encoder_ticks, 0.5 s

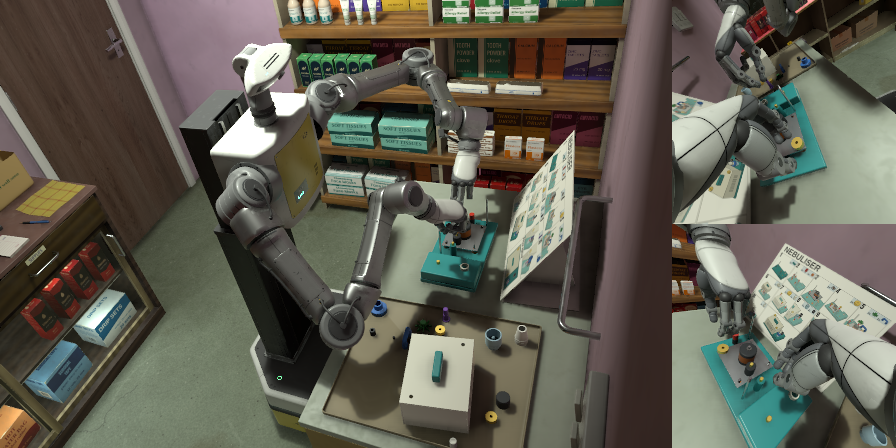R joints 45 32 -48 132 38 -87 59, 529 11 146, -6 22 -97, 87 48 5, 5, tips 17 40 134, 26 61 136, 7 62 135, -11 44 71. L joints 52 71 -55 125 101 -54 -25, 510 190 101, -8 -4 -100, -12 99 -3, 32, tips 15 -27 134, 25 -74 136, 7 -75 135, -11 -43 71. Torso joints 665. Base. Camera 832 -1061 1168, -39 65 -65, 91 37 -18
2562,2411,1507,3552,2478,1059,2717,5,17,40,134,26,61,136,7,62,135,-11,44,71,2642,2856,1418,3467,3197,1431,1764,32,15,-27,134,25,-74,136,7,-75,135,-11,-43,71,665,0,0,2048

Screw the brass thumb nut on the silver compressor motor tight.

2450,2427,1508,3572,2319,1052,2827,5,17,40,135,25,61,135,7,61,135,-11,44,71,2676,2788,1386,3444,3213,1372,1607,31,15,-27,134,26,-75,135,7,-75,135,-11,-43,71,664,0,0,2048
